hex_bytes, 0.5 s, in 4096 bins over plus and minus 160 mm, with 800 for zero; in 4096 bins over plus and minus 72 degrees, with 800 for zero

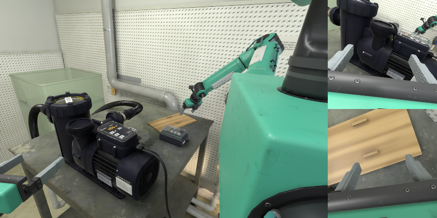R 177 434 999, -23 87 43, 87 -1 48, 88. L -301 293 323, 15 7 99, 99 -10 -14, 110. Base. Camera 534, 2 39 92, 100 -5 0

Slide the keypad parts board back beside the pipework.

7D3995AA47CD81C86F32C800800800800800800000800800800
